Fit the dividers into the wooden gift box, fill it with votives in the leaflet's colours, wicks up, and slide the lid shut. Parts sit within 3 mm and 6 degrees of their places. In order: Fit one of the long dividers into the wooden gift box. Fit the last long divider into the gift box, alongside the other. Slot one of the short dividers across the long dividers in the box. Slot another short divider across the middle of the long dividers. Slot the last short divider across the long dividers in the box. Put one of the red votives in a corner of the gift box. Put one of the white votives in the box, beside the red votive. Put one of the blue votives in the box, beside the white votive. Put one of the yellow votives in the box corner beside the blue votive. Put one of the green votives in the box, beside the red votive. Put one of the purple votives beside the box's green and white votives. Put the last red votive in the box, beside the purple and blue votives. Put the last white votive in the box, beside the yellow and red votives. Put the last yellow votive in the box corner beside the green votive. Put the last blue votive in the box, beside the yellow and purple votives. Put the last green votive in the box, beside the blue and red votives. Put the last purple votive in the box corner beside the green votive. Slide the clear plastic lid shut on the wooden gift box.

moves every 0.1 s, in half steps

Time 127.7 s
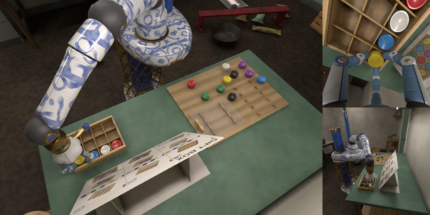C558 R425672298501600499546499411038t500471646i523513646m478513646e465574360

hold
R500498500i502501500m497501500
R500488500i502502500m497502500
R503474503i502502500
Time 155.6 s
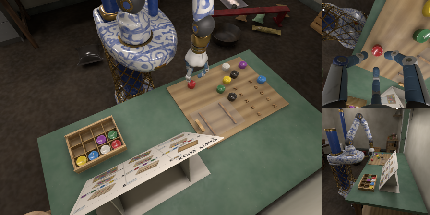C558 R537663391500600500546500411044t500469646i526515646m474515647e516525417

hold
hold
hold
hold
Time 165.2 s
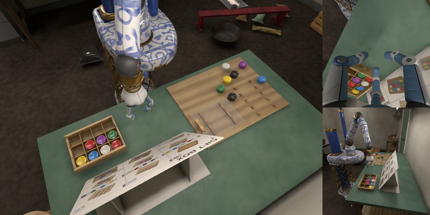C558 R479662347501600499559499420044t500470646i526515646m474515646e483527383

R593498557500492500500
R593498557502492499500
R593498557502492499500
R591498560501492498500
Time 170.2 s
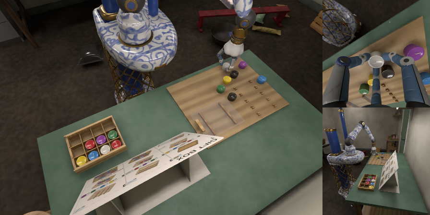C558 R585675419500600499584500446032t500476645i521512645m479512645e539546435

R477458486t500515493i481489490
R455460471502500499500m519489490
R431468455t500514494i481490491
R416478442m519489491
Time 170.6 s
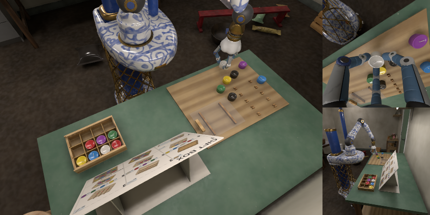C558 R576667413501600500584499446032t500476645i521512645m479512645e532537431

R408484438
R408488438
R408490438
R408492438i482490491m518489491
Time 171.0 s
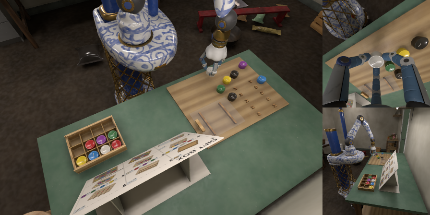C558 R557664399501600500584499446032t500476645i521512645m479512646e522530420

R406494439t500513494e462480461
R406494439
R408496438i483490491
R406496439
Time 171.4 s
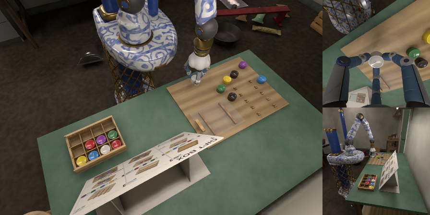C558 R537663386501600500584499446032t500476645i521512645m478512646e513526410

R406496439
R407498441
R407498441t500515494i482490491m519489490
R407498441
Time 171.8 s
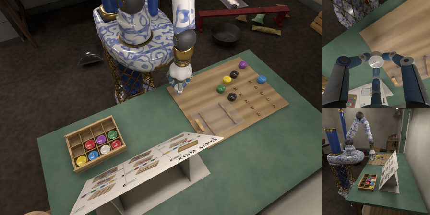C558 R517662372501600500584499446032t500476645i521512645m478512646e502524400

R407498441
R407498441
R407498441
R407500441
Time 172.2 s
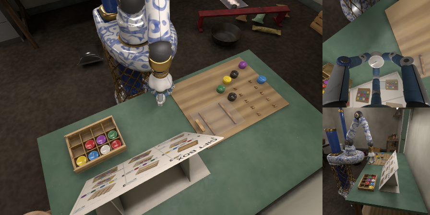C558 R498662359501600500584499446032t500476646i521512645m478512646e490524391

R405500441
R405498441501500502500t500514494i483490492m518490491
R407498441e462516469
R407500441499500502500
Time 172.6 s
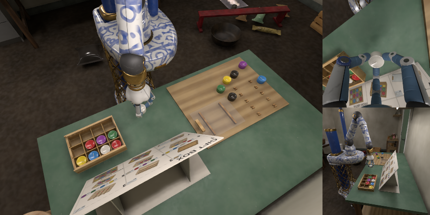C558 R478662346501600500584499446032t500476646i521512645m479512646e480527383

R405500443
R405500443
R405500443
R405502441
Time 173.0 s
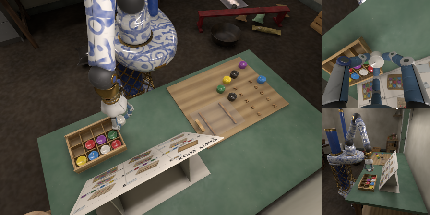C558 R458662333501600500584499446032t500476646i521512645m479512646e470531377

R405502441
R405502443
R407504443
R410506446501500502500
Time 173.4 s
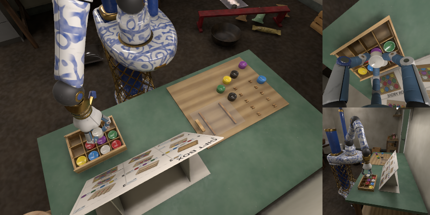C558 R438663320501600500584499446032t500476646i521512645m479512646e459539370

R416506451
R430508457
R445510465
R463510477
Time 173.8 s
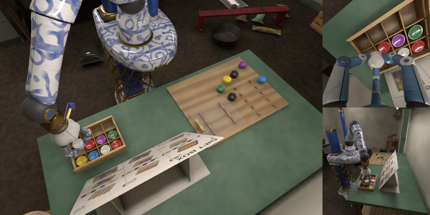C558 R422665310501600501584500446032t500476646i521512645m479512646e451548364

R480508487
R492506494
hold
R500500500
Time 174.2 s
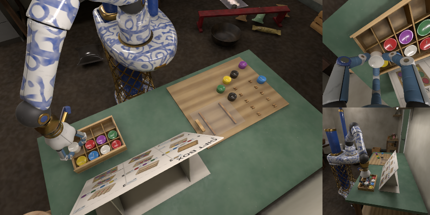C558 R420666308500600500584500446032t500476646i521512645m479512646e449551363

hold
hold
R499508502498500499500
R499518502496500499500
R499526502
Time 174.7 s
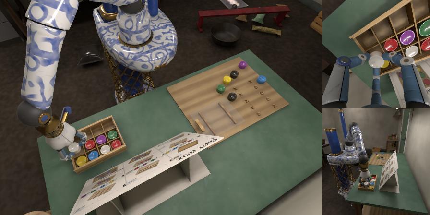C558 R419668309501600499584498446032t500476646i521512645m479512646e448551363

R501530502
R500526500
R500516500
hold
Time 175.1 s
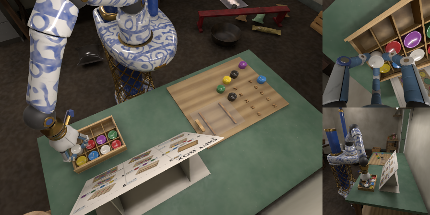C558 R419673309501600498584498446032t500476646i521512645m479512646e447554362

hold
R500500500
hold
Rt500510496i487493494m513492494
Rt500503499i495498499m505497499
Rt500499500i501500500m499500500
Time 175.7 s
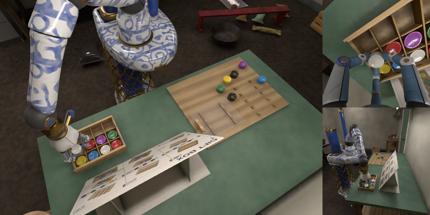C558 R419673309501600498584498446034t500475646i521512646m478512646e447554362

Rt500499500i501501500m499501500
Rt500498500i502501500m499501500
Rt500498500i502501500m499501500
hold
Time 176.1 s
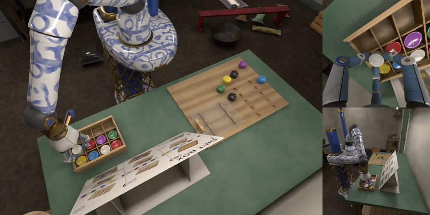C558 R419673309501600498584498446038t500473646i523514646m476514646e447554362

hold
R500498500
R500486500t500499500i501501500m499501500
R503474503t500498500i502501500m498501500
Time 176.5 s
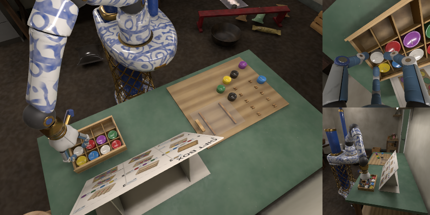C558 R419672309501600498584498446040t500472646i524514646m475514646e447553362

R520468511499504498500e520470513
R541466520499506498500
R567472533500510500500
R583480544500514500500
